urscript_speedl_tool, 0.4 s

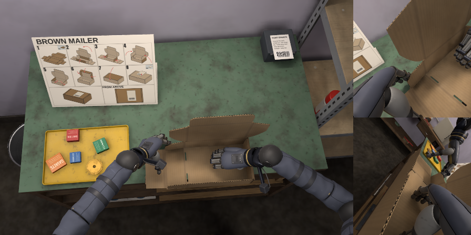R 193 1249 294, -2 98 18, -100 -2 -3, 81, tips 14 -3 124, 20 93 125, 4 94 125, -12 95 122, -28 96 107. L -44 1214 316, 32 94 -16, -27 -7 -96, 96, tips 15 12 123, 21 -104 125, 4 -106 125, -13 -107 122, -28 -101 104. Base. Camera 1266, 0 93 36, 100 0 0

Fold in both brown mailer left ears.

speedl(in_tool([0.000, 0.000, 0.000, 0.00, 0.00, 0.00]), a=5) # right
rq_move(43) # right
set_thumb([0.000, 0.000, 0.000]) # right
set_index([0.000, 0.000, 0.000]) # right
set_middle([0.000, 0.000, 0.000]) # right
set_ring([0.000, 0.000, 0.000]) # right
set_little([0.000, 0.000, 0.000]) # right
speedl(in_tool([0.130, 0.110, 0.036, -0.15, -0.34, -0.30]), a=5) # left
rq_move(0) # left
set_thumb([0.000, 0.000, 0.000]) # left
set_index([0.000, 0.000, 0.000]) # left
set_middle([0.000, 0.000, 0.000]) # left
set_ring([0.000, 0.000, 0.000]) # left
set_little([0.000, 0.000, 0.000]) # left
set_base([0.000, 0.000, 0.000])
